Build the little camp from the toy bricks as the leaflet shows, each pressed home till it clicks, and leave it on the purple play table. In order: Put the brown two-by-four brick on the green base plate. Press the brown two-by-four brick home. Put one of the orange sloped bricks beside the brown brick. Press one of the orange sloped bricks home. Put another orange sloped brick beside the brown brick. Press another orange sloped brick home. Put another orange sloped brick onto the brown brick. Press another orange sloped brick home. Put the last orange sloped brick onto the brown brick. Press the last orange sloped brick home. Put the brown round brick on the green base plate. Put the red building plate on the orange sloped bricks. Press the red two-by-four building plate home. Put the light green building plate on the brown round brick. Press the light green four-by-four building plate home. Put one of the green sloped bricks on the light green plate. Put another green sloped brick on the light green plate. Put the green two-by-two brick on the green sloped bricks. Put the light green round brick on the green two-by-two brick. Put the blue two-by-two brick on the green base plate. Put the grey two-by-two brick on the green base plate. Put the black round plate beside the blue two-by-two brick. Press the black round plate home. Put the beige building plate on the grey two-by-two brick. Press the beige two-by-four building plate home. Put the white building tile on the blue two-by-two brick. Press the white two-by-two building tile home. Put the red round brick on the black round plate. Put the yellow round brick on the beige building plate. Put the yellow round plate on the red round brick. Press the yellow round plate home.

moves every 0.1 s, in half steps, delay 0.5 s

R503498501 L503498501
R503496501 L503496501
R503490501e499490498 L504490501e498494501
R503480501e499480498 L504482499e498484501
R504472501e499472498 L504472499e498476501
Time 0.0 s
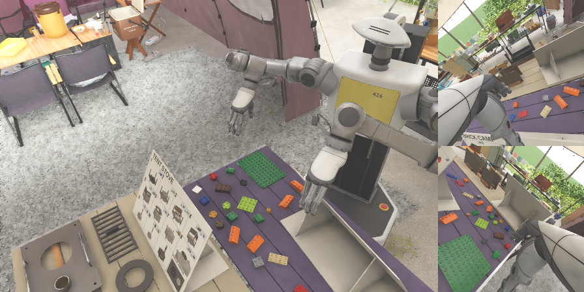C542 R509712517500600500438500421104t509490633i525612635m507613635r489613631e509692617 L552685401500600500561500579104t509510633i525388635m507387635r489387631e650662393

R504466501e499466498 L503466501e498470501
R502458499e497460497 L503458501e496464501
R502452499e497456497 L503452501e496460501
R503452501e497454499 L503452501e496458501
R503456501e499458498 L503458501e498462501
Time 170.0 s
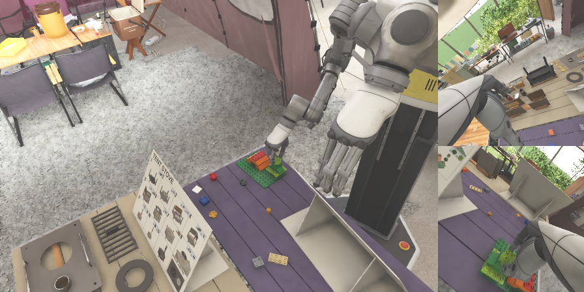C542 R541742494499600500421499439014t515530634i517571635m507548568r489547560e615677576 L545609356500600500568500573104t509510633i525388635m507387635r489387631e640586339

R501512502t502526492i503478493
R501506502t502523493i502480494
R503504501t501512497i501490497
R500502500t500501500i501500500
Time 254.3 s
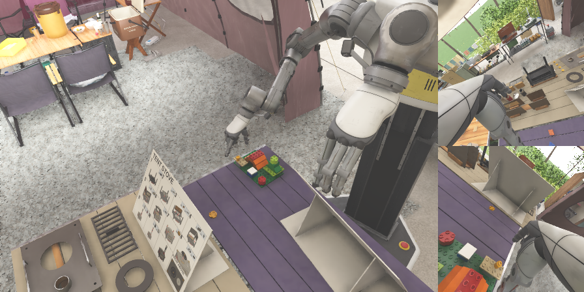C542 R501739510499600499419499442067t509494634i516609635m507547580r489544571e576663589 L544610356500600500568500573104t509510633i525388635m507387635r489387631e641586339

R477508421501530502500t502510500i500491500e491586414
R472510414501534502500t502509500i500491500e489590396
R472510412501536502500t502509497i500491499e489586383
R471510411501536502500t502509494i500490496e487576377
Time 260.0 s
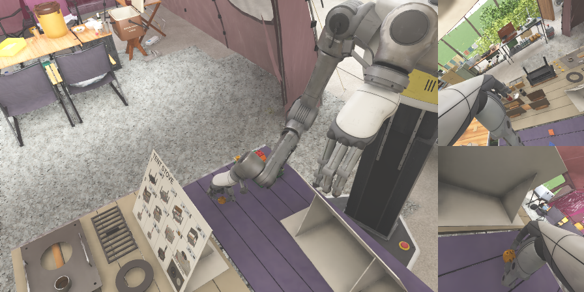C542 R484753454499600500403499525016t516528622i518573623m507548570r489545562e568700512 L545609356500600500568500573104t509510633i525388635m507387635r489387631e641586339

R594496552e576486560
R586506546502496499500
R571516539502496499500
R545524525e523488534
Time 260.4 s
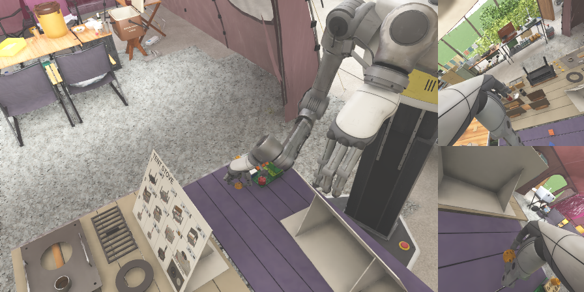C542 R502749468499600500402499520016t516528622i518573623m507548570r489545562e583702529 L545610355500600500568500573104t509510633i525388635m507387635r489387631e641586339

R518528511e497494522
R503518503
R501506502
hold
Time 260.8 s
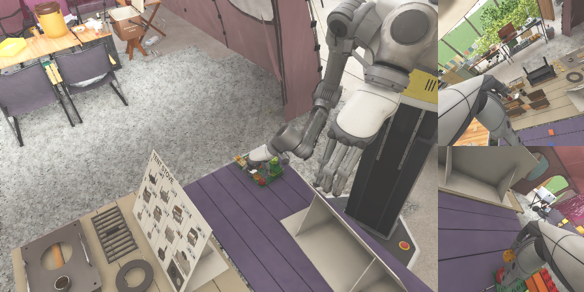C542 R518748477499600500401499517016t516528622i518573623m507548570r489545562e599699542 L545609356500600500568500573104t509510633i525388635m507387635r489387631e641586339

R503498501
hold
hold
R501502502496500499500
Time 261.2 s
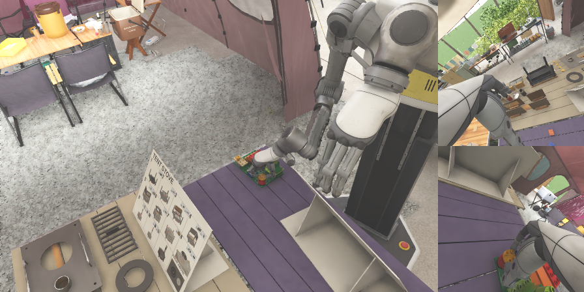C542 R524753480499600500401499516016t516528622i518573623m507548570r489545562e602697547 L545610355500600500568500573104t509510633i525388635m507387635r489387631e640586339

R501504504492500501500
R503508503
R505508502
R501506504
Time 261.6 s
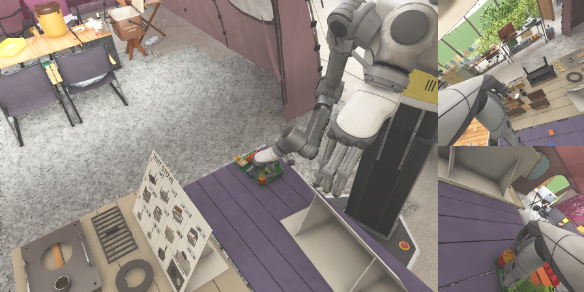C542 R524753480499600500401499516016t516528622i518573623m507548570r489545562e602697547 L545609355500600500568500573104t509510633i525388635m507387635r489387631e641586339

R498502505
R496500499t501505499i500497500r500501500
R498500494
R502500495
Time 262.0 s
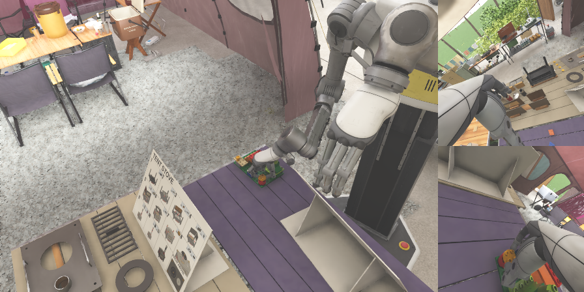C542 R524755480499600497401500516016t516528622i518573623m507548570r489545562e603697548 L545609356500600500568500573104t509510633i525388635m507387635r489387631e641586339

R508500497
R509498501
R506498506
R502500506
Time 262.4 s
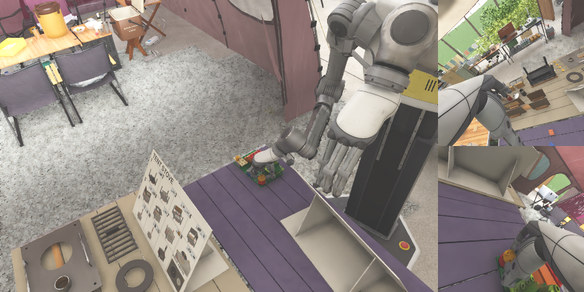C542 R524755480499600497401500516016t516529622i518573623m507548570r489545562e603697548 L545610355500600500568500573104t509510633i525388635m507387635r489387631e641586339

R497500503
hold
R498500501
R500500500
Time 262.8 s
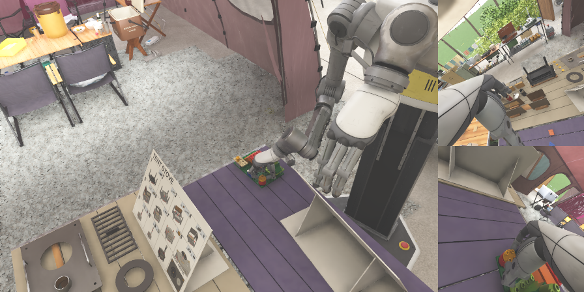C542 R525755480499600497401500516015t516529622i518573624m507548570r489546562e603697548 L545610355500600500568500573104t509510633i525388635m507387635r489387631e640586339

hold
Rt500502499
Rt500501500i500499500
Rt500499500i500501500
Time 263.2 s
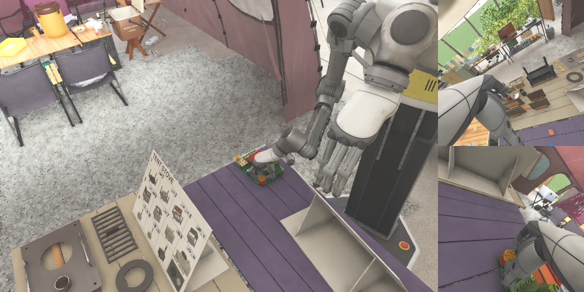C542 R524755480499600497401500516015t516529622i518573624m507548570r489546562e603697548 L545610355500600500568500573104t509510633i525388635m506387635r489387631e641586339

hold
R503496501
R503484501
R498474501t500498500i500502500
R483474500501498502500t499494500i499506500m500500502r500499502
R465482502503498501500t499491501i499509501m500499506r500498505
R455492503505500502500t498489504i499510504m500500507r500499506e454506491
R456498501505500502500t498491506i500509506m500500506r500499506
R473504501t499493505i500505504m500500504
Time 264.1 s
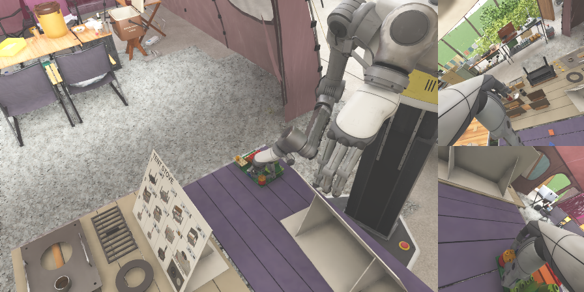C542 R524754480499600497401500516017t516528622i517575624m507548570r489546562e603697548 L545610355500600500568500573104t509510633i525388635m507387635r489387631e640586339

R492508501503500501500t499496503m500500503
R503512501r500500501
R504512501t500498499m500500501
R503516501t500499499
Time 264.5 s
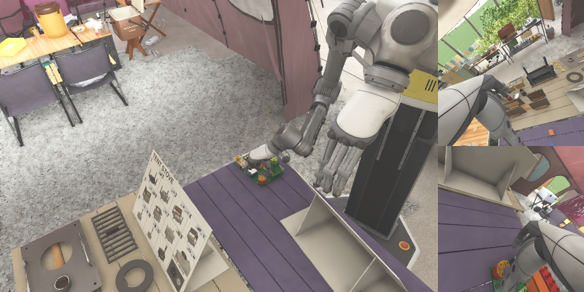C542 R519751480498600498401499515028t515521623i517582625m507547574r489544566e598697547 L545609355500600500568500573104t509510633i525388635m507387635r489387631e641586339

R503520501t500498500
R503522501
R503524501t500498502
R501526502
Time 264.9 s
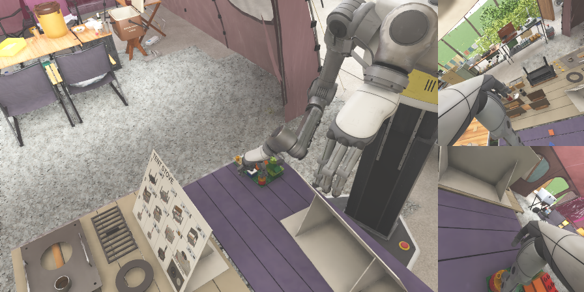C542 R514752480498600501401497515038t513514629i516589630m507547580r489544571e595698546 L545609356500600500568500573104t509510633i525388635m507387635r489387631e641586339

Rt499497503
hold
hold
R503508501t500499503
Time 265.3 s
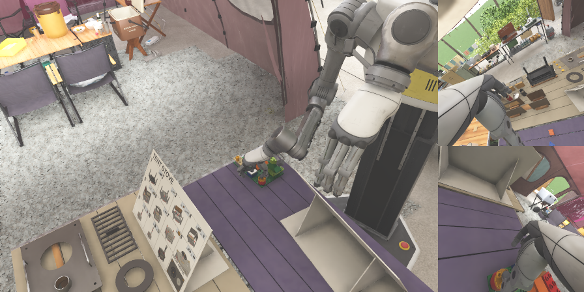C542 R514753480498600500401498515038t513514626i516589630m507547580r489544571e595698546 L545609356500600500568500573104t509510633i525388635m507387635r489387631e640586339

R503494501
R501474502t500499502
R498456505500500506500e495494510
R486436520499492504500
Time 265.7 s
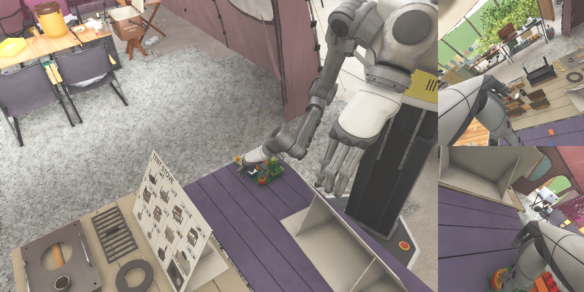C542 R514754480500600500401500515038t513514626i516589630m507547580r489544571e594698546 L545609355500600500568500573104t509510633i525388635m507387635r489387631e640586339

R470428536501484502500t500498501i500501502
R455426547500476500500t499495504i500505505
R444428553500472500500t499493505i500506505e438454577
R443428556500470500500e434442584
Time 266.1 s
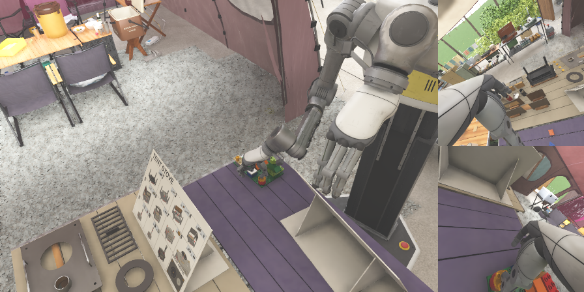C542 R514751480499600501401499515039t513513629i516589630m507547580r489544571e595698546 L544610355500600500568500573104t509510633i525388635m507387635r489387631e640586339

R445426555500468500500e434432584
R446428551498468501500e437424581
R447432548498468501500
R457446540500474500500
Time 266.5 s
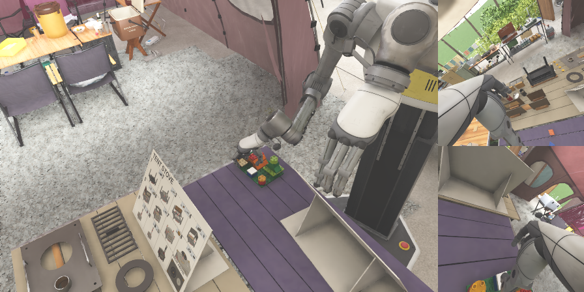C542 R508737487497600500400497505043t512511631i516592632m507547580r489544571e589694556 L545609355500600500568500573104t509510633i525388635m506387635r489387631e641586339

R469462528500482500500
R486480513500490500500
hold
R503498501
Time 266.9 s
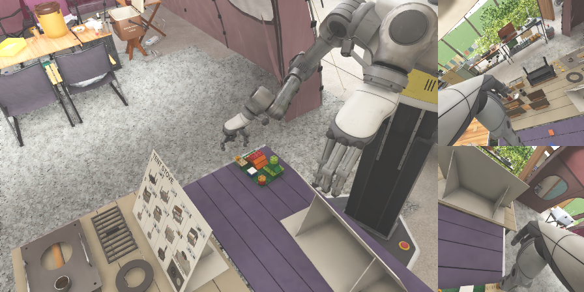C542 R497724497498600500401498484049t511506634i516596635m507547580r489544571e576679574 L544610356500600500568500573104t509510633i525388635m507387635r489387631e641586339

R503498501
hold
hold
hold
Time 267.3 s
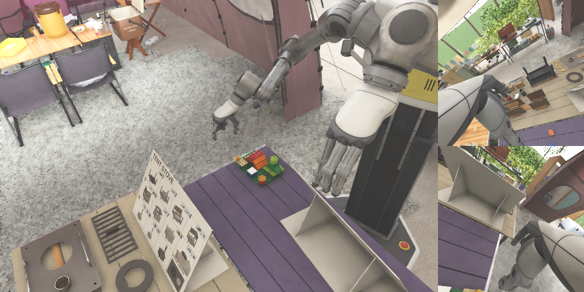C542 R489715504498600499405498468049t511506634i516596635m507547580r489544571e568667583 L544609356500600500568500573104t509510633i525388635m507387635r489387631e641586339

hold
hold
hold
hold
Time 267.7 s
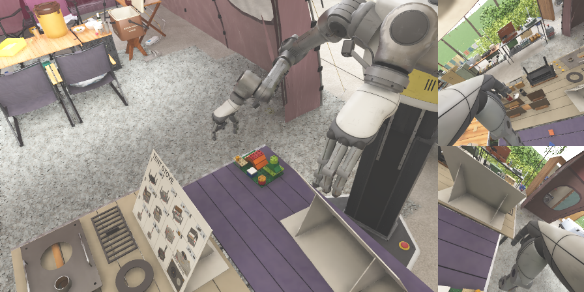C542 R489714504498600499406498467049t511506634i516596635m507547580r489544571e568667584 L545609356500600500568500573104t509510633i525388635m507387635r489387631e641586339

hold
hold
hold
hold
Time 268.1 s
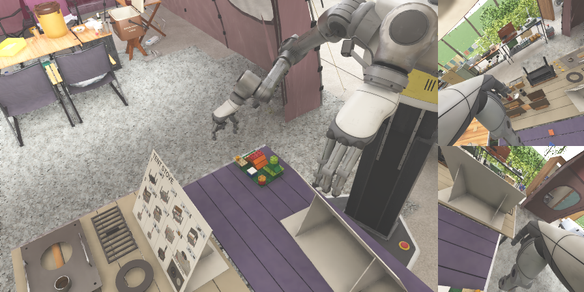C542 R489714505498600499406498467049t511506634i516596635m507547580r489544571e568667583 L544609356500600500568500573104t509510633i525388635m507387635r489387631e641586339

done
